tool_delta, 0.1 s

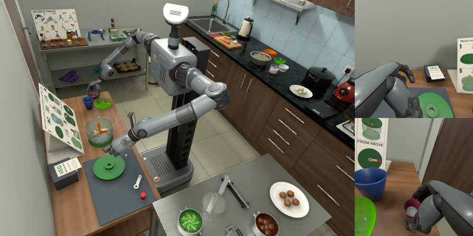R -513 1069 1381, 1 91 -41, -100 0 -3, 41, tips 17 17 123, 26 75 125, 6 75 124, -13 41 66. L -210 865 712, -38 88 30, 62 0 78, 21, tips 17 -20 107, 26 -72 109, 6 -44 75, -13 -40 66. Base. Camera 1892, 8 66 75, 99 -12 0

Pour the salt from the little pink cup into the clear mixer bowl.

R500500500500500500492t500504500i500495500m500495500r500500500 Lt500499501i500500500m500500500r500500500 B500500500
